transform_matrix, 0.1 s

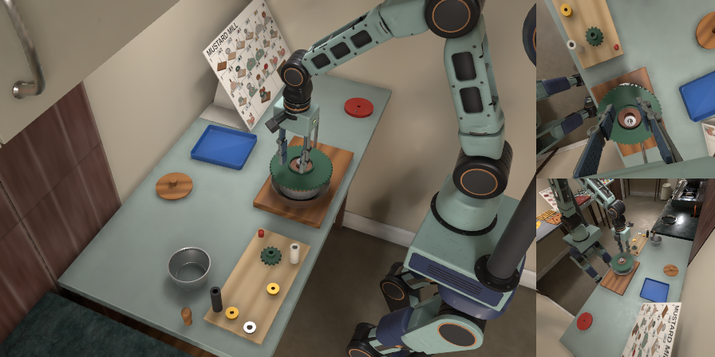R 457 54 170, 1 0 -100, 100 4 1, 46. Base. Camera 12 888 1070, 37 -59 -72, -85 -53 0
matrix: -0.039 0.999 0.013 0.457 0.999 0.040 -0.002 0.054 -0.002 0.013 -1.000 0.170; gripper: 0.046
base: 0.000 0.000 0.000

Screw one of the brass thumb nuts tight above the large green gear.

matrix: -0.204 0.979 0.006 0.454 0.979 0.204 -0.005 0.107 -0.006 0.005 -1.000 0.173
